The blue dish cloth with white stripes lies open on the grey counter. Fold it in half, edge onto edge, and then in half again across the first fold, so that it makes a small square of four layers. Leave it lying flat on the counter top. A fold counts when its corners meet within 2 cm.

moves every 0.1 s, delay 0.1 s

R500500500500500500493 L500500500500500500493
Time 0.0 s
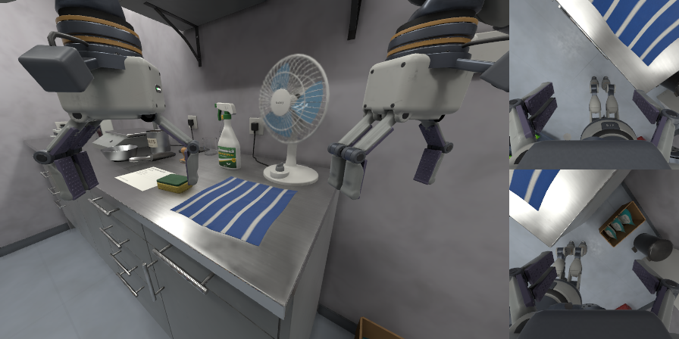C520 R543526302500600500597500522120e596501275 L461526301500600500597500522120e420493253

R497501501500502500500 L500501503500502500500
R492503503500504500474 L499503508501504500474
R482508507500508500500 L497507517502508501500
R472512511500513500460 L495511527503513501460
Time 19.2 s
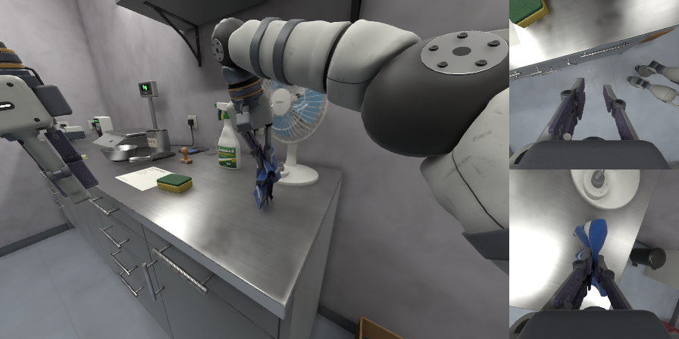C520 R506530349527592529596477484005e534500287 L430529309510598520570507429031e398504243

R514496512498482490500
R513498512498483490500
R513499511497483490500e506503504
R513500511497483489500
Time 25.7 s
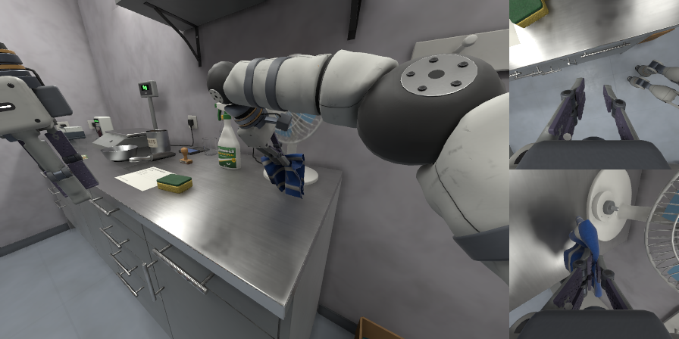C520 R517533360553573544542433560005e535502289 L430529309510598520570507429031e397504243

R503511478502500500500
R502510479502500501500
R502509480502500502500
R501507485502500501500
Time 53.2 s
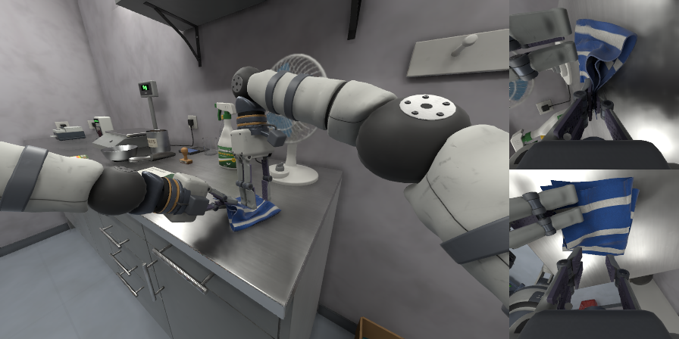C520 R500548334509598484577503564040e539509295 L481557343553549569463587466003e414499255

R496520488496487500500
R496519492497491500500
R497514495498494500500
hold
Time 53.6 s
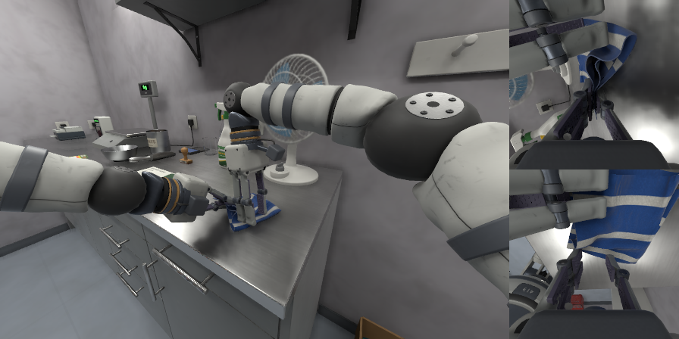C520 R499555330512598482565506575040e542509295 L481557343553549569463587466003e414499255

R500502499
hold
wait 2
R500501500
R499503500
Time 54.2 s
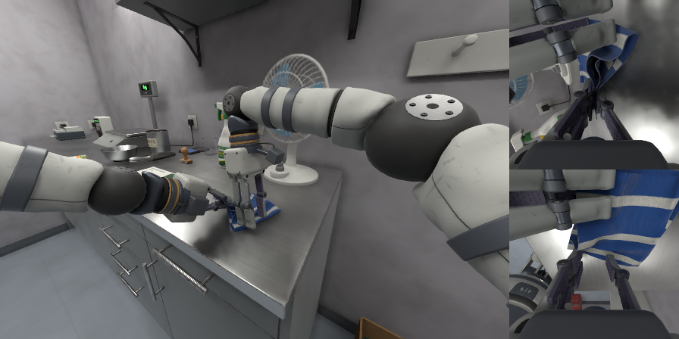C520 R499556329512598482564506576040e542509296 L481557343553549569463587466003e414499255

R499505499
R500505499
R500504499
R500503500
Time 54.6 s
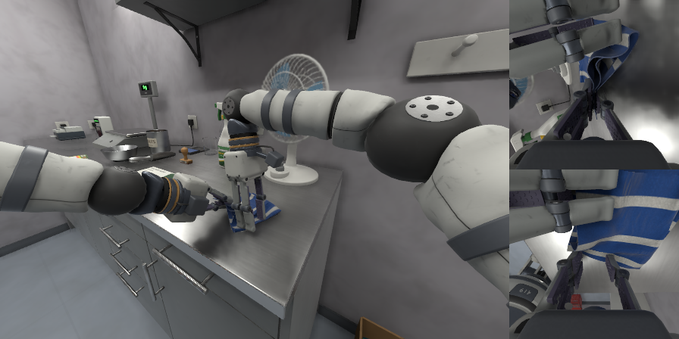C520 R498557329512598482564506576040e542509296 L481557343553549569463587466003e414499255

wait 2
R501502500
R502502499
R503501497
R503501496
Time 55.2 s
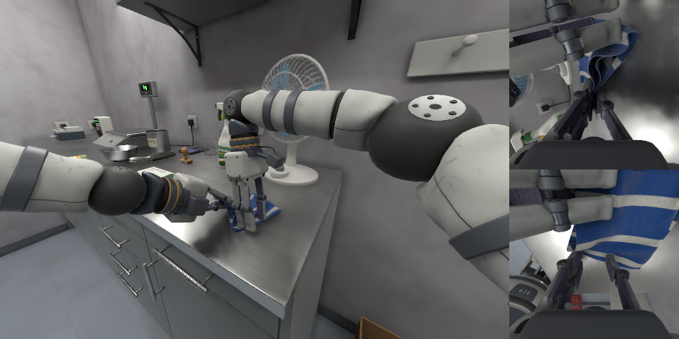C520 R499557329512598482564506576040e543509296 L481557343553549569463587466003e414500255

R504501495
R504501494
R504500494
R504500495
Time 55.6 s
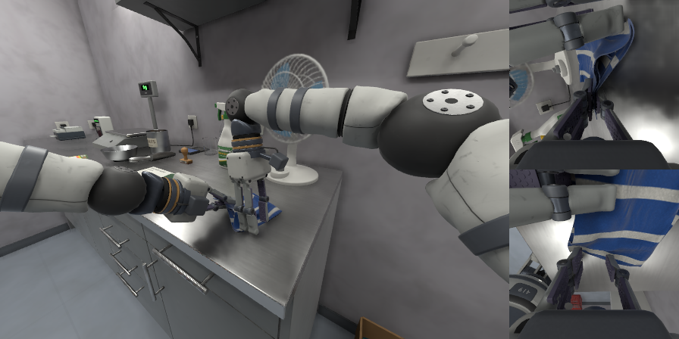C520 R500557327512598482564506576040e546508296 L481557343553549569463587467003e414499255

R503500496
R503500497
hold
hold
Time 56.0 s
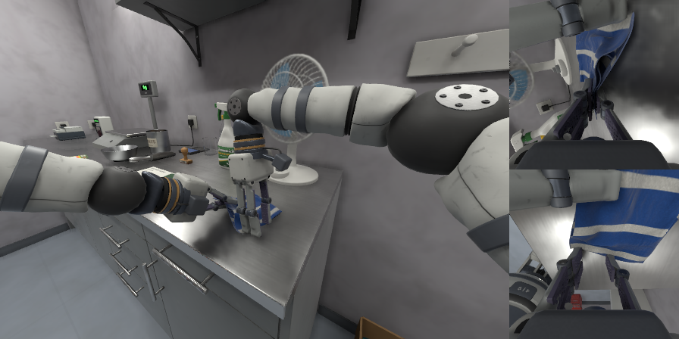C520 R501557325512598482564506576040e548507295 L481557343553549569463587466003e414499255

hold
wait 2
R500495499
R501488499500500500503
R504477499502503501500
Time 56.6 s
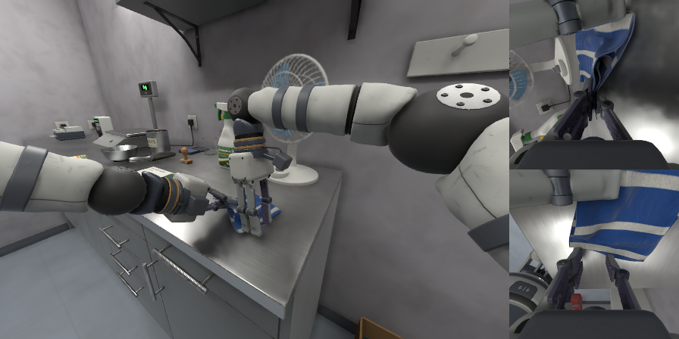C520 R501556325512598482564506576040e548507295 L481557343553549569463587466003e414499255

R508470499505507502508
R511468500508511503500
R513470501509514504512
R512474502509515504500
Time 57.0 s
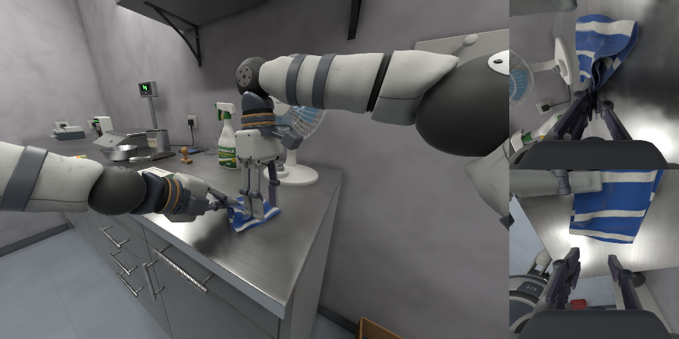C520 R504545325507599488572503570051e552501292 L481557343553549569463587467003e414499255

R511477503509515504500
R509482502507511503500
R506488501505507502500e512496495
R503494501502503501500
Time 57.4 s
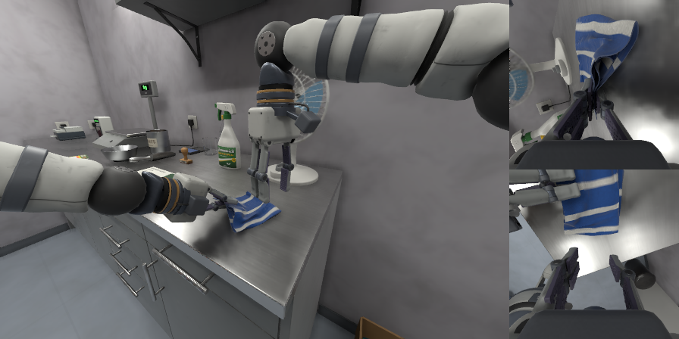C520 R509537326501600499583500556052e559495287 L481557343553549569463587467003e414500255

R501499501501502501503
hold
R500500500500500500500
hold
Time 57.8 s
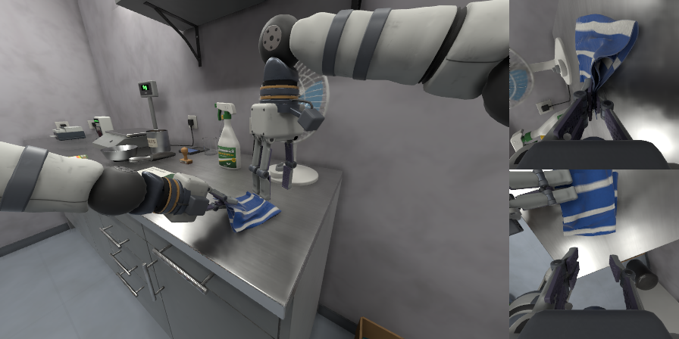C520 R509536326500600500584500554055e561495287 L481557343553549569463587466003e414499255

hold
hold
R500503502499498499497
R500506504498496499491
R499511508496492498500
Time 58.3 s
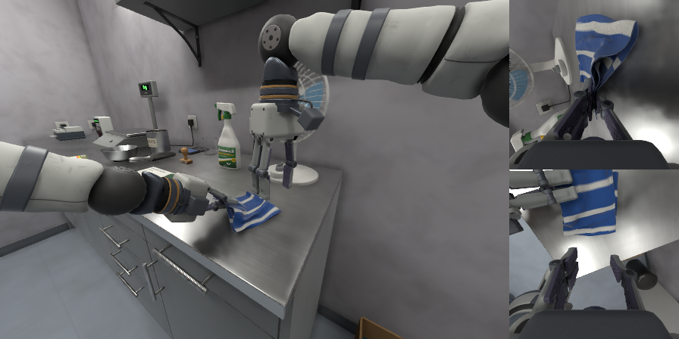C520 R509536326500600500584500555055e561495287 L481557343553549569463587467003e414499255

R499515511494489497485
R499519514493486497500
R499520515493485497483
R498522514493485497500
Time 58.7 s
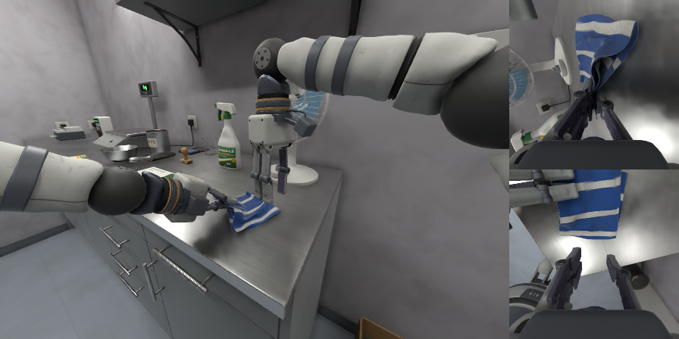C520 R509542330504600492575502566040e555500291 L481557343553549569463587466003e414499255

R497523513493485496500
R497524511494487497500
R497523508496490497500
R498518504498493498500
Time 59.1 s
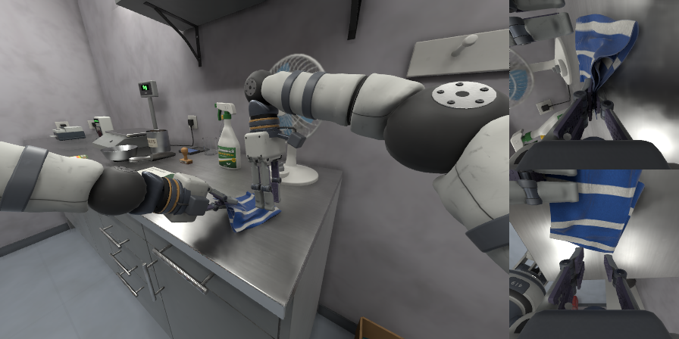C520 R508550335511598484561506579034e546507295 L481557343553549569463587466003e414499255

R498512502499496499500
R499506501
hold
R500500500500500500500
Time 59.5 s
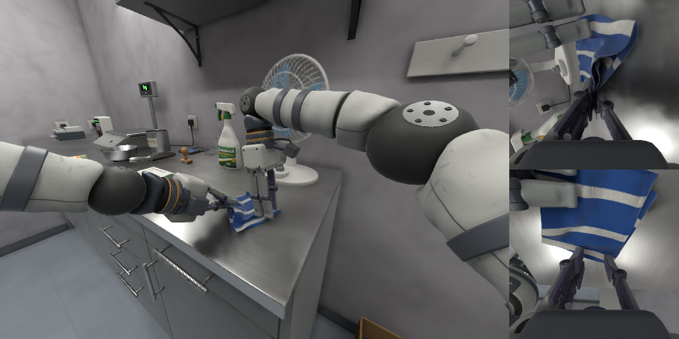C520 R507556337513598482556507583034e543511297 L481557343553549569463587466003e414499255

hold
hold
hold
R500502500
R500505500
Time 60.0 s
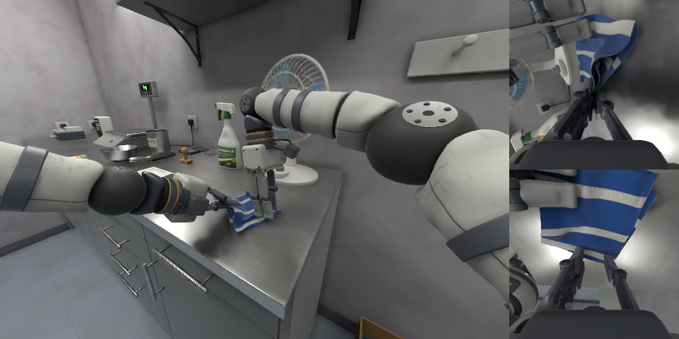C520 R507556337513598482556507583034e543511297 L481557343553549569463587466003e414499255

R500507500
R500507500
R500505500
R500505500
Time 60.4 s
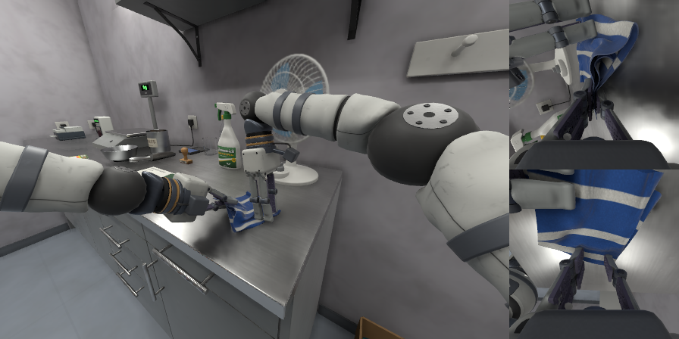C520 R507558337513598483556507582034e544511297 L481557343553549569463587467003e414500255

R500504500
R500503500
R501502500
R502502499
R503502498
R505502498
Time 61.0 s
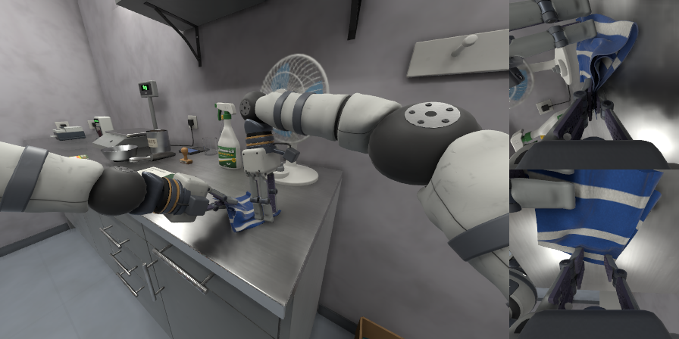C520 R507558337513598483556507583034e545511297 L481557343553549569463587466003e414500255

R506502497
R507501497
R507501496
R507501496
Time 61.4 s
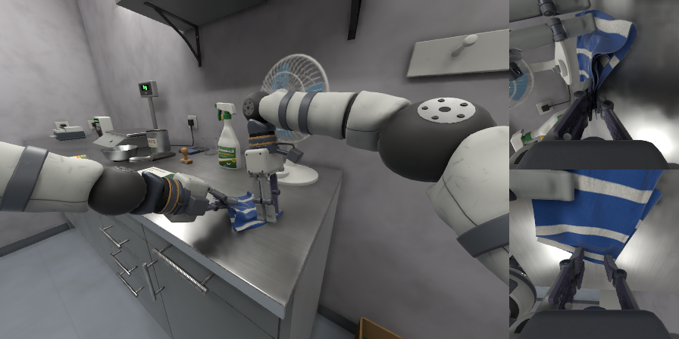C520 R509557336513598483556507583034e548510297 L481557343553549569463587467003e414500255

R507501497
R507501497
R505501498
R503501498
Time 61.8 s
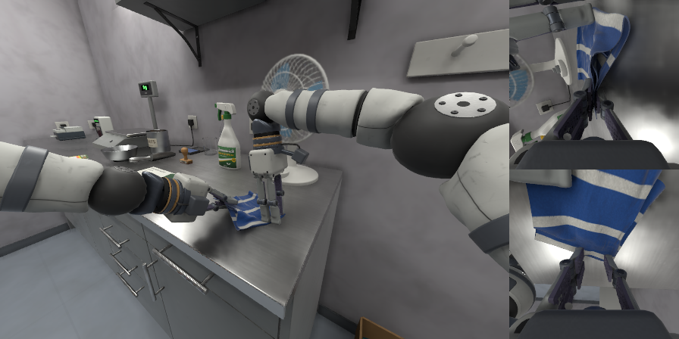C520 R511557334513598483556507583034e551509296 L481557343554549569463587467003e414500255

R502502499
R502502500
hold
hold
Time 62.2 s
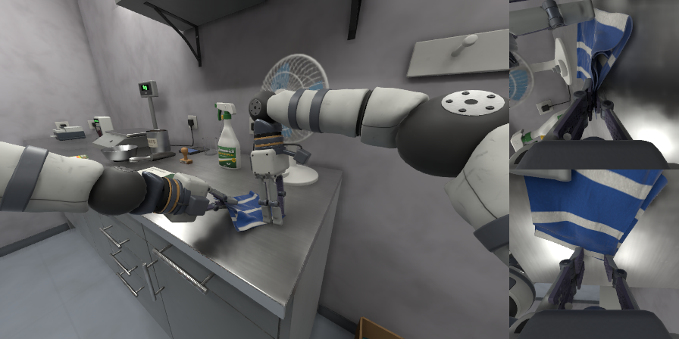C520 R512558334513598483556507583034e552508296 L481557343553549569463587467003e414500255

hold
hold
hold
L500499500500500500510
R501502500 L499498500500500500514
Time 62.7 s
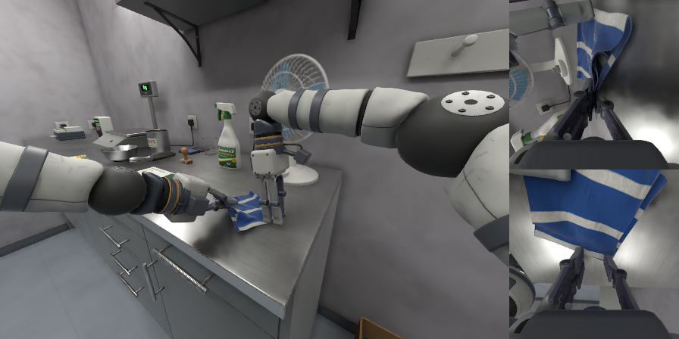C520 R512558334513598483556507583034e552508296 L481557343553549569463587467003e414500255

L499497500
L498497499
L497498497
L496499495
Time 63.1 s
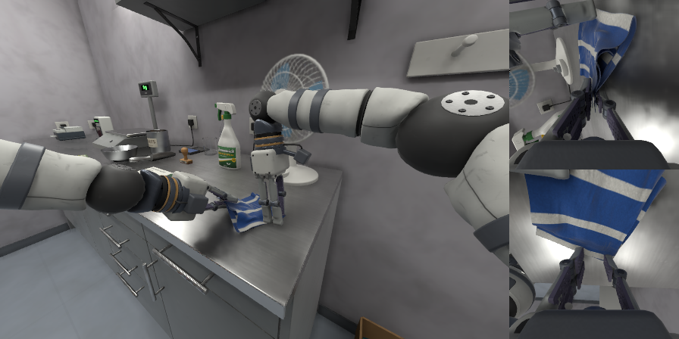C520 R512558334513598483556507583034e552508296 L481556343554549569464587467016e414499255

L494500492
L492500489
L489500485
R501501500 L487498483499500500503
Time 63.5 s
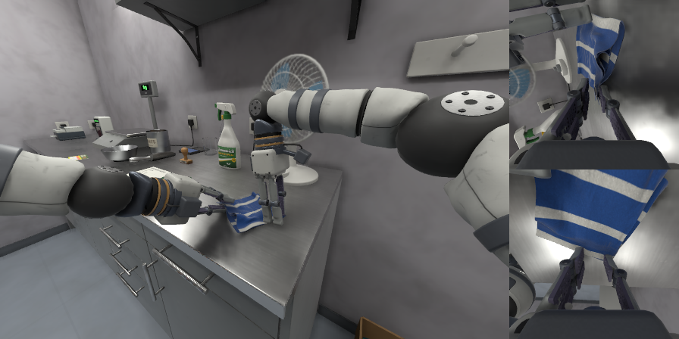C520 R512558334513598483556507583034e552508296 L478556339553549569464587467017e411498252

R501497500 L486495483498500501500
R501493500 L487491484497500502500
R500493500 L491492489
hold
